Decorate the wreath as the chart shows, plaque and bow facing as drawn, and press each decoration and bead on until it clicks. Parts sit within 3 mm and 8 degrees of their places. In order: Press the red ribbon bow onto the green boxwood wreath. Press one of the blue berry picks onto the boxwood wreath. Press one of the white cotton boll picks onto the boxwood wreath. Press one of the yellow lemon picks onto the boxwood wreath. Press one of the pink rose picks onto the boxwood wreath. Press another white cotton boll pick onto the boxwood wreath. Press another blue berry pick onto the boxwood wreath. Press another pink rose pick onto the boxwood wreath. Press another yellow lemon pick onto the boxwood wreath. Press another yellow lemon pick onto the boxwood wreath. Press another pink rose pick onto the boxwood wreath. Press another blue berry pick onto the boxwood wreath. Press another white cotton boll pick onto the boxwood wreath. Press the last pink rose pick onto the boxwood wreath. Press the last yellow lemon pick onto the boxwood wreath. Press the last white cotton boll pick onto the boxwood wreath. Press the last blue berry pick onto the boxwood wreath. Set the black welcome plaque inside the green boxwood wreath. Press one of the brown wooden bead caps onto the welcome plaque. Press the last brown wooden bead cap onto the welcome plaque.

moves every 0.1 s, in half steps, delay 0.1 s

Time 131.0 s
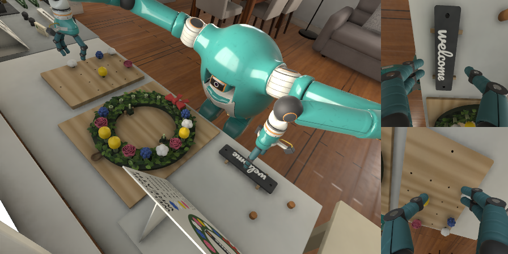C547 R396628452501600500405501530063t500459645i512539646m488540646e442585508 L578640352500600500433500426080t500549646i512452647m488452647e653582349

R442526575500510502500
R454540561500508500500
R473540537
R488530517502502502500
R498516504
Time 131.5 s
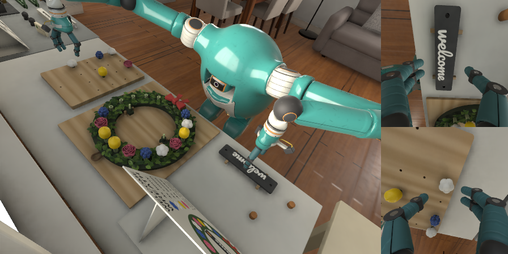C547 R384637468500600499407500537063t500459645i512539646m488540646e443588514 L578640352500600500433500426080t500549646i512452647m488452647e653582349

R500506500
hold
hold
hold
R500514498t500505500i500495500m500495500
R498528498
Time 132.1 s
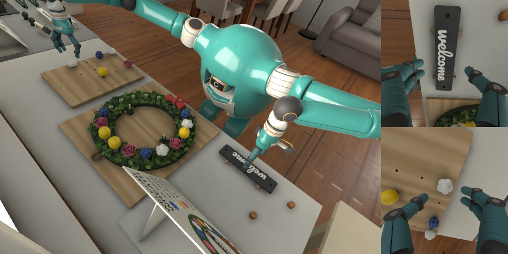C547 R384639468500600500407500537062t500460645i512539646m488539646e443588514 L578640352500600500433500426080t500549646i512452647m488452647e653582349

R498540498t500505500m500495500
R499544496t500505500i500495500m500495500e498502498
R498540498t500504500m500495500e498502498
R498528500t500504500i500496500m500495500
R500520500t500504500i500496500m500496500
